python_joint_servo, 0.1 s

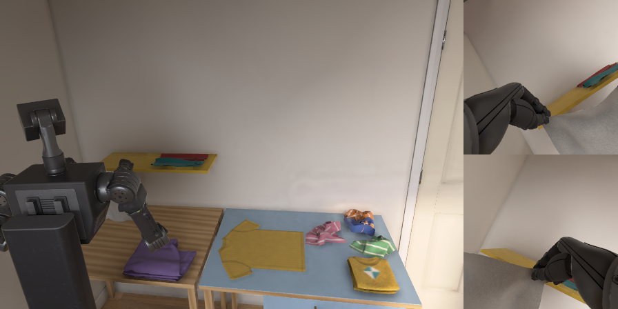R joints 15 12 -31 139 -12 -69 44, 486 -43 1282, 65 37 -66, 74 -10 67, 0, tips 12 32 106, 16 43 106, 3 44 107, -10 38 102, -23 40 92. L joints 12 31 -3 135 28 -59 23, 517 188 1282, 62 -29 -73, -74 10 -66, 0, tips 12 -34 105, 20 -39 104, 4 -39 106, -10 -38 102, -23 -40 92. Torso joints 940. Base. Camera -974 -635 1906, 93 4 -36, 3 -100 -5
right.servo_j([0.270, 0.204, -0.540, 2.424, -0.214, -1.202, 0.774])
right.gripper.move(0.000)
right.move_thumb(0.012, 0.032, 0.106)
right.move_index(0.016, 0.043, 0.106)
right.move_middle(0.003, 0.044, 0.107)
right.move_ring(-0.010, 0.038, 0.102)
right.move_little(-0.023, 0.040, 0.092)
left.servo_j([0.214, 0.542, -0.055, 2.352, 0.489, -1.029, 0.401])
left.gripper.move(0.000)
left.move_thumb(0.012, -0.034, 0.105)
left.move_index(0.020, -0.039, 0.104)
left.move_middle(0.004, -0.039, 0.106)
left.move_ring(-0.010, -0.038, 0.102)
left.move_little(-0.023, -0.040, 0.092)
torso.move(0.940)
base.move(0.000, 0.000, 0.000)

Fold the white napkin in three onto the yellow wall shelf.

right.servo_j([0.276, 0.201, -0.541, 2.411, -0.212, -1.198, 0.774])
right.move_thumb(0.014, 0.054, 0.099)
right.move_index(0.017, 0.032, 0.102)
right.move_middle(0.004, 0.036, 0.104)
right.move_ring(-0.010, 0.039, 0.102)
left.servo_j([0.218, 0.543, -0.056, 2.339, 0.493, -1.023, 0.398])
left.move_thumb(0.014, -0.051, 0.098)
left.move_index(0.016, -0.032, 0.102)
left.move_middle(0.004, -0.034, 0.104)
base.move(0.025, 0.001, 0.000)
